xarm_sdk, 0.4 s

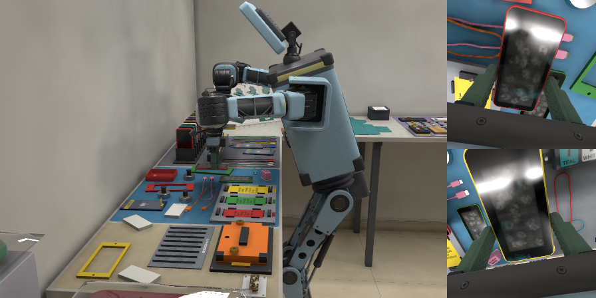R 366 -102 1052, 0 0 -100, 0 -100 0, 74. L 374 121 937, 1 0 -100, 1 -100 0, 63. Base. Camera 109 1844 1486, 13 -95 -27, -99 -13 -2
right.set_servo_cartesian([365.9, -102.0, 1052.0, -179.9, -0.3, 0.1])
right.set_gripper_position(574)
left.set_servo_cartesian([374.1, 121.4, 937.0, -179.9, -0.3, 0.5])
left.set_gripper_position(488)
base.move(0.0, 0.0, 0.0)

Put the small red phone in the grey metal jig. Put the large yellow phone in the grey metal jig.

right.set_servo_cartesian([365.1, -101.3, 1052.9, -179.9, -0.4, 0.1])
right.set_gripper_position(497)
left.set_servo_cartesian([373.4, 122.0, 937.6, -179.9, -0.4, 0.5])
left.set_gripper_position(411)
base.move(-31.2, 58.5, 0.0)
